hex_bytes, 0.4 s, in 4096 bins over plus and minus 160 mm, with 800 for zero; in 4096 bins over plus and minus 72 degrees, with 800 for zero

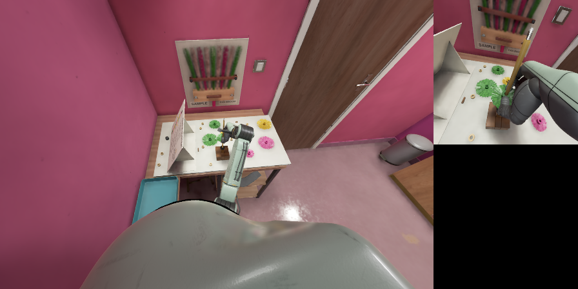R 38 690 563, -39 92 7, 19 1 98, 6, tips 23 38 128, 24 74 130, 8 54 79, -14 51 70. Base. Head -27 53. Camera 901, 0 80 60, 100 0 0

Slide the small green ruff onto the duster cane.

68C7F9B5F800800800FFF7F87FB7FB80A7F17FF8008037F18008037F1800800800800800
